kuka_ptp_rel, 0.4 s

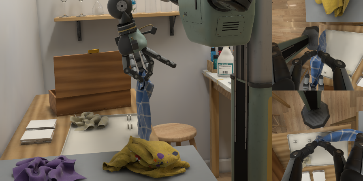R joints 109 20 -101 126 -69 25 118, 321 -28 254, -25 5 -97, 17 98 1, 0, tips 0 -8 144, 23 101 131, 0 9 146, -23 101 131. L joints 120 33 -116 127 -71 29 -10, 357 155 254, -26 5 -96, 95 -16 -26, 0, tips 0 9 144, 23 -103 129, 0 -9 146, -23 -101 131. Torso joints 746. Base. Camera 666 1471 511, -21 -95 -22, -97 22 -5

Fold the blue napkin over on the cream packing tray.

; hold
